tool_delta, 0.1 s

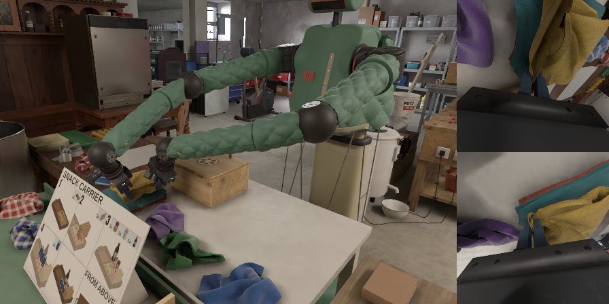R -350 542 989, 22 90 38, -64 -16 75, 7. L -267 541 1077, -32 86 39, -67 -50 55, 7. Camera 616, 1 35 94, 100 -2 0

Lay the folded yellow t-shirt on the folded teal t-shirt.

R507497495500500502501 L507497496500500502499
